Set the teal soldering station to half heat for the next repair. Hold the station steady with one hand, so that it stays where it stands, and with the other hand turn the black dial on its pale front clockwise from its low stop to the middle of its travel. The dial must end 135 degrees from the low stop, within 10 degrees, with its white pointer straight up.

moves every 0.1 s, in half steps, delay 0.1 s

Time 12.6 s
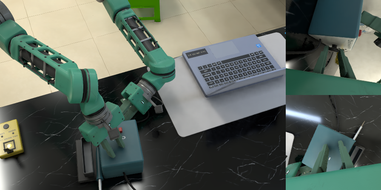C555 R493711342533590472436500423029e399658421 L486723370439537430456410492029e475677491

L502504501507500461500
L502504501508500460500
L503504503506500458500
L503502503507500461500
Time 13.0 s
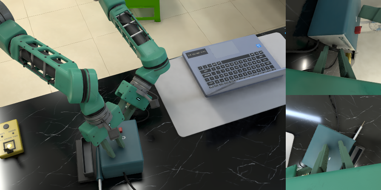C555 R493711342533590472436500423029e399658421 L487724370451555432434426487029e471678494

L503502503507502461500
L503502503507502461500
L503502503507502461500
L503502503506502458500
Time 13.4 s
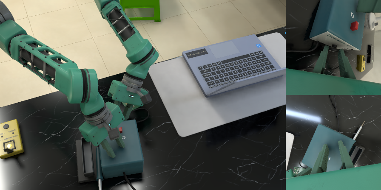C555 R493711342533590472436500423029e399658421 L488724370469570436416448483029e467679496

L503500503506502458500
L503500503507502461500
L503500503507502461500
L503500503507502461500
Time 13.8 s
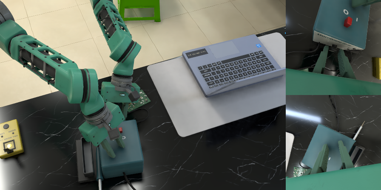C555 R493711342533590472436500423029e399658421 L489725370491580440405475481029e464679498

L503500503507502461500
L503500503507502461500
L503498503507502461500
L503498503508502460500
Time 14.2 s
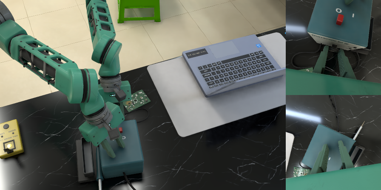C555 R493711342533590472436500423029e399658421 L490725370514582444402504480029e461680498

L503498503508502460500
L503498503508502460500
L503498503508502460500
L503498503508502460500
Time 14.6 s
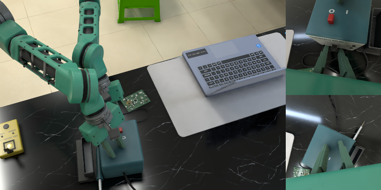C555 R493711342533590472436500423029e399658421 L491724370538577448407533481029e459680498

L502498501509502461500
L502496501509502461500
L502496501508502462500
L502496501507502461500
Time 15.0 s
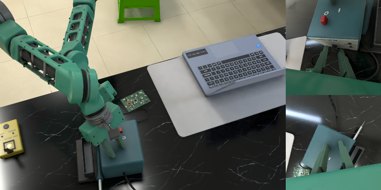C555 R493711342533590472436500423029e399658421 L492724371558566453421559484029e457679495

L502496501508502460500
L500496503508502460500
L500496503509502461500
L500496503509500461500
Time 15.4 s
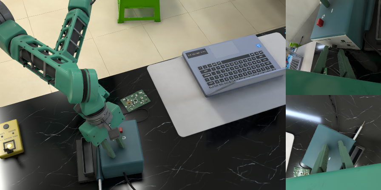C555 R493711342533590472436500423029e399658421 L493723371575549455441579487029e455679492

L500496503509500468500
L499496502507500477500
L499498502503502487500
L499498502502502494500
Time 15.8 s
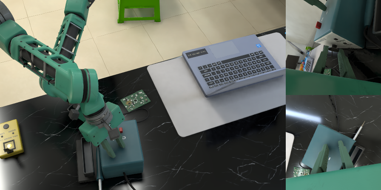C555 R493711342533590472436500423029e399658421 L493723371584533457460591491029e453678488

hold
hold
L499500502501500498514
hold
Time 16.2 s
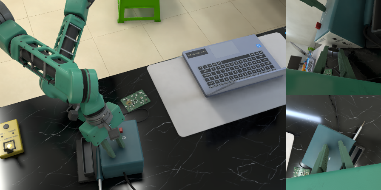C555 R493711342533590472436500423029e399658421 L493722371585531457462592492029e453678488

hold
hold
hold
L497502503
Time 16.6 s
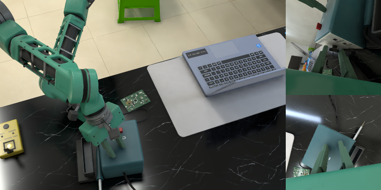C555 R493711342533590472436500423029e399658421 L493722370585530457463593492037e453677488

hold
hold
R496512505 L492500506
R499500502 L480494514
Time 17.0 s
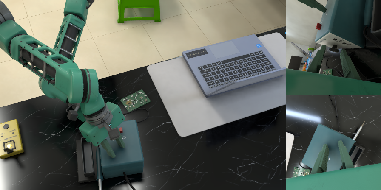C555 R493711342533590472436500423029e399658421 L493722371585530457463593492043e453677488

R497472503502500501540 L460482532502500501540
R496434505502500501540 L443468549500500500540
R491406508500500500540 L440456565500500500540
R483404514500500500540 L450448575500500500540
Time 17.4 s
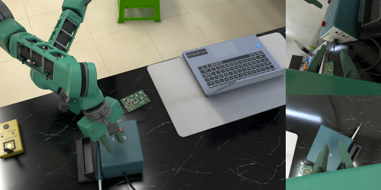C555 R492703343533591473436500423030e400657420 L484717378585531457463593493047e452679494

R471410525500500500540 L463442584500498500540
R462416533500500500540 L473440587500498500540
R459428533502500501540 L481442578500498500537
R460442532502500501540 L489450566
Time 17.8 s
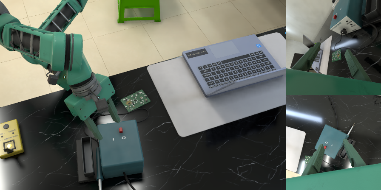C555 R486685348533590473436500423061e397658422 L477706394585531457462592493081e455682509

R472464524500500503538 L494466545
R485484511 L498484521
hold
hold
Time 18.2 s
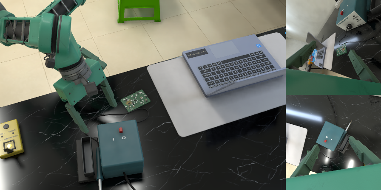C555 R482678352532591473436500423097e395660424 L475700402585532457462592493104e457682517

R500502500 L501500498
hold
hold
hold
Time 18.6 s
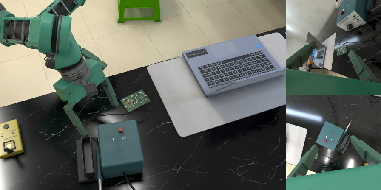C555 R482678352532591473436500423103e395660424 L475700402585531458462592493104e457682516

hold
hold
hold
hold
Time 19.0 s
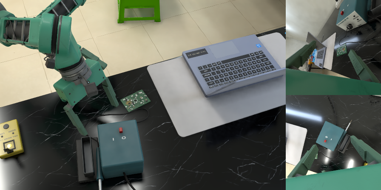C555 R482678352532591473436500423103e395660424 L475700402585531458462592493104e457682516

hold
hold
hold
hold
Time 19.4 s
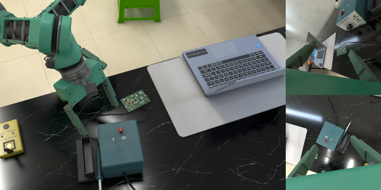C555 R482678352532591473436500423103e395660424 L475700402585531458462592493104e457682516

done
